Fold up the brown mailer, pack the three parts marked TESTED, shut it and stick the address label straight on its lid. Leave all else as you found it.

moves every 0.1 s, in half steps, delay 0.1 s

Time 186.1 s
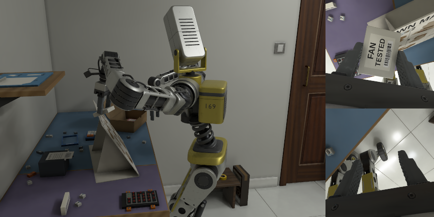C517 R488645678500600500543500590060e546577719 L440592557481598507541501591055e466553486

L531494578503526500500
L517496543503514500500
hold
L499500501
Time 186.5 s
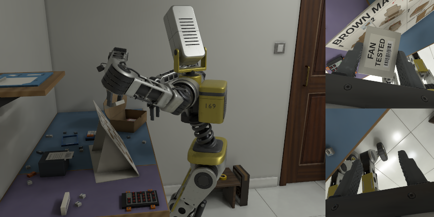C517 R488645678500600500543500590060e546577719 L446591570482598511555501583055e462548493

hold
hold
hold
B500500498
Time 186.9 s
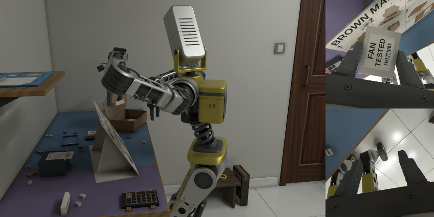C517 R488645678500600500543500590060e546577719 L446591570483598512555500583055e462548493

B500500493
B499500485
B499500476
B498500468
